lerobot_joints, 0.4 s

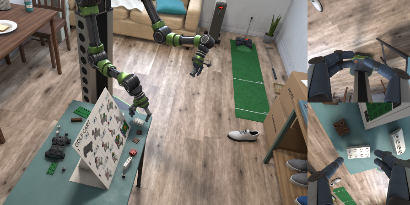R joints 12 8 95 17 -66 153, 574 -290 51, 0 0 -100, -97 -23 0, 74, tips 0 -46 146, 12 45 147, -12 45 147. L joints 0 33 78 41 -104 106, 655 154 170, 0 0 -100, 5 -100 0, 20, tips 0 19 129, 12 -18 131, -12 -18 131. Torso joints 622. Base. Camera 1269 -1211 1142, -42 64 -64, 78 62 10
{"right_j1.pos": 11.5, "right_j2.pos": 7.9, "right_j3.pos": 94.7, "right_j4.pos": 17.3, "right_j5.pos": -66.3, "right_j6.pos": 153.3, "right_grip.pos": 58, "right_thumb_x.pos": 0.0, "right_thumb_y.pos": -46.0, "right_thumb_z.pos": 145.5, "right_index_x.pos": 11.5, "right_index_y.pos": 44.8, "right_index_z.pos": 146.6, "right_middle_x.pos": -11.5, "right_middle_y.pos": 44.9, "right_middle_z.pos": 146.5, "left_j1.pos": 0.4, "left_j2.pos": 32.9, "left_j3.pos": 77.8, "left_j4.pos": 41.3, "left_j5.pos": -104.0, "left_j6.pos": 105.5, "left_grip.pos": 16, "left_thumb_x.pos": 0.0, "left_thumb_y.pos": 19.1, "left_thumb_z.pos": 129.2, "left_index_x.pos": 11.5, "left_index_y.pos": -18.1, "left_index_z.pos": 130.8, "left_middle_x.pos": -11.5, "left_middle_y.pos": -18.1, "left_middle_z.pos": 130.8, "t1.pos": 622.2, "forward.pos": 0.0, "left.pos": 0.0, "turn_left.pos": 0.0}

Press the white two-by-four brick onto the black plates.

{"right_j1.pos": 12.2, "right_j2.pos": 8.0, "right_j3.pos": 92.4, "right_j4.pos": 18.0, "right_j5.pos": -64.4, "right_j6.pos": 151.9, "right_grip.pos": 59, "right_thumb_x.pos": 0.0, "right_thumb_y.pos": -45.9, "right_thumb_z.pos": 145.7, "right_index_x.pos": 11.5, "right_index_y.pos": 44.7, "right_index_z.pos": 146.6, "right_middle_x.pos": -11.5, "right_middle_y.pos": 44.8, "right_middle_z.pos": 146.6, "left_j1.pos": 0.4, "left_j2.pos": 32.9, "left_j3.pos": 77.8, "left_j4.pos": 41.3, "left_j5.pos": -104.0, "left_j6.pos": 105.5, "left_grip.pos": 16, "left_thumb_x.pos": 0.0, "left_thumb_y.pos": 19.3, "left_thumb_z.pos": 129.3, "left_index_x.pos": 11.5, "left_index_y.pos": -18.4, "left_index_z.pos": 131.0, "left_middle_x.pos": -11.5, "left_middle_y.pos": -18.4, "left_middle_z.pos": 131.0, "t1.pos": 622.2, "forward.pos": -0.1, "left.pos": 0.0, "turn_left.pos": 0.0}
